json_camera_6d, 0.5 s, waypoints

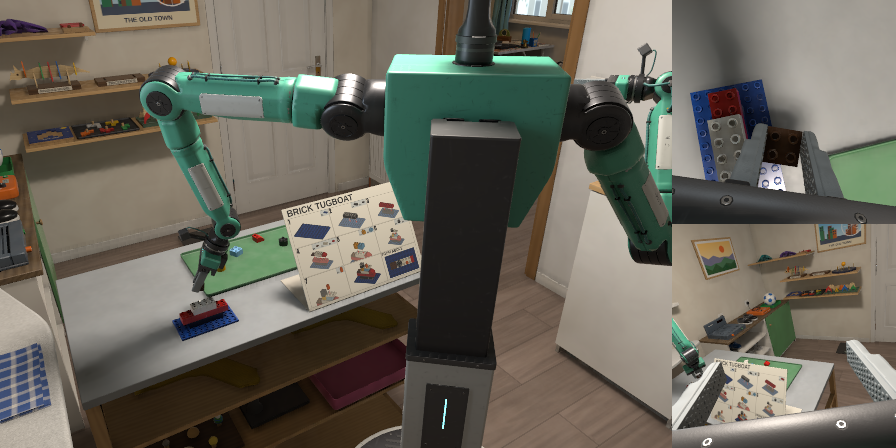R 619 -355 1336, -86 -16 48, 50 -38 77, 110. L -387 166 1440, -46 82 34, -17 -46 87, 31. Base. Camera 1700, -1 -89 -46
{"right": {"position": [0.619, -0.355, 1.336], "rotation": [-0.062, -0.911, -0.408, 0.505, -0.381, 0.775], "gripper": 0.110}, "left": {"position": [-0.387, 0.166, 1.440], "rotation": [-0.872, -0.343, -0.349, -0.168, -0.460, 0.872], "gripper": 0.031}, "base": [0.000, 0.000, 0.000]}

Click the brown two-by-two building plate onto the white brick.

{"right": {"position": [0.619, -0.355, 1.336], "rotation": [-0.061, -0.911, -0.409, 0.504, -0.382, 0.775], "gripper": 0.110}, "left": {"position": [-0.407, 0.194, 1.384], "rotation": [-0.776, -0.215, -0.593, -0.484, -0.400, 0.778], "gripper": 0.021}, "base": [0.000, 0.000, 0.000]}
